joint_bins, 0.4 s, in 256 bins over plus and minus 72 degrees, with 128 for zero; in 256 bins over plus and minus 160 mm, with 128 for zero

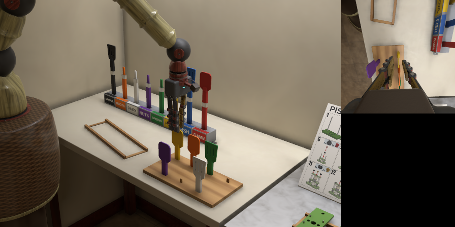R joints 47 26 28 83 0 43 -136, 457 -447 161, 0 1 -100, 100 -1 0, 26. Torso joints 281. Base. Camera -670 -1440 889, 67 61 -42, 67 -74 0

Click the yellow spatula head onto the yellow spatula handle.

128 133 131 126 128 121 128 50 128 128 128 128
